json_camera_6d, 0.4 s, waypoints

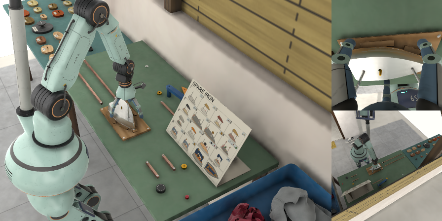R -184 -2 1902, 1 78 63, -6 63 -78, 142, tips 0 -82 146, 70 40 147, -70 41 147. Base. Camera 1246, 0 -78 -63
{"arm": {"position": [-0.184, -0.002, 1.902], "rotation": [0.998, 0.030, -0.052, -0.060, 0.628, -0.776], "gripper": 0.142, "thumb": [0.000, -0.082, 0.146], "index": [0.070, 0.040, 0.147], "middle": [-0.070, 0.041, 0.147]}, "base": [0.000, 0.000, 0.000]}

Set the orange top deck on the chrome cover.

{"arm": {"position": [-0.182, -0.022, 1.888], "rotation": [0.998, 0.023, -0.051, -0.054, 0.624, -0.779], "gripper": 0.117, "thumb": [0.000, -0.065, 0.147], "index": [0.055, 0.032, 0.147], "middle": [-0.061, 0.035, 0.147]}, "base": [0.001, 0.000, 0.000]}
